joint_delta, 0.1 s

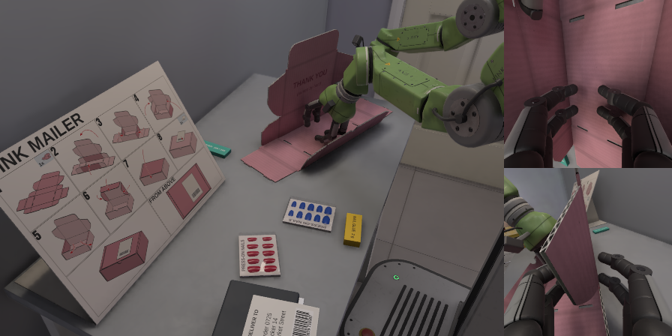R joints 26 -18 53 32 109 -114 19, 447 -111 90, 25 93 -27, 95 -29 -11, 30, tips 18 -23 147, 18 23 147, -18 23 147, -18 -23 147. L joints -35 -34 43 79 9 -70 40, 425 4 27, 48 -15 -86, -83 24 -50, 29, tips 18 22 146, 18 -23 147, -18 -23 147, -18 22 146. Torso joints 782. Base. Camera 33 893 612, 45 -66 -60, -83 -56 0

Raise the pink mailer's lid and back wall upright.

R512511468500512458416501t500500501i500500500m500494498r500500500 L499505489490489514501511t500510503i500500500m500500500r500514503 T499 B500500500
